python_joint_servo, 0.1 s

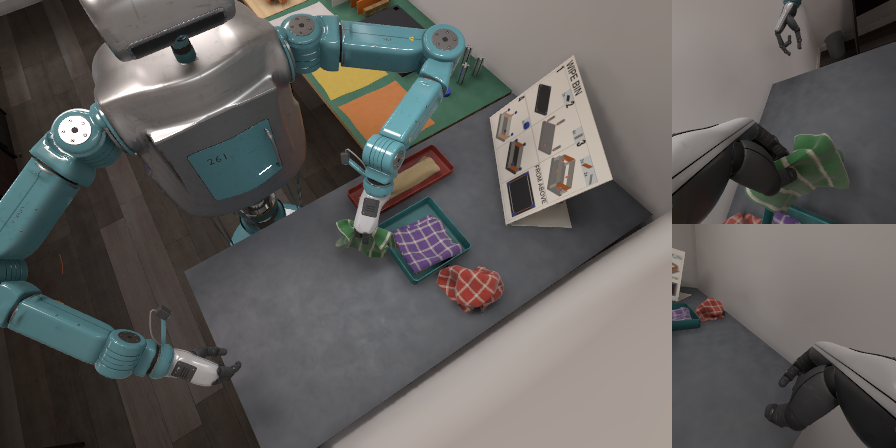R joints 73 66 -90 100 99 -26 5, 498 -237 922, -9 42 -90, 92 38 9, 17, tips 15 24 124, 15 69 125, 7 43 74. L joints 87 61 -93 126 71 -58 23, 403 187 964, -13 11 -99, -69 71 17, 0, tips 15 -41 123, 20 -57 125, 5 -56 124. Torso joints 334. Base. Camera 719 -42 1781, -40 19 -90, 52 86 -5
right.servo_j([1.278, 1.148, -1.563, 1.744, 1.734, -0.456, 0.091])
right.gripper.move(0.017)
right.move_thumb(0.015, 0.024, 0.124)
right.move_index(0.015, 0.069, 0.125)
right.move_middle(0.007, 0.043, 0.074)
left.servo_j([1.524, 1.065, -1.617, 2.199, 1.236, -1.017, 0.407])
left.gripper.move(0.000)
left.move_thumb(0.015, -0.041, 0.123)
left.move_index(0.020, -0.057, 0.125)
left.move_middle(0.005, -0.056, 0.124)
torso.move(0.334)
base.move(0.000, 0.000, 0.000)

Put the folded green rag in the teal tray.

right.servo_j([1.281, 1.149, -1.564, 1.747, 1.730, -0.457, 0.096])
right.move_thumb(0.016, 0.024, 0.124)
right.move_index(0.015, 0.070, 0.125)
left.servo_j([1.581, 1.139, -1.660, 2.245, 1.236, -1.083, 0.520])
left.move_thumb(0.018, -0.061, 0.114)
left.move_index(0.020, -0.042, 0.119)
left.move_middle(0.005, -0.050, 0.121)
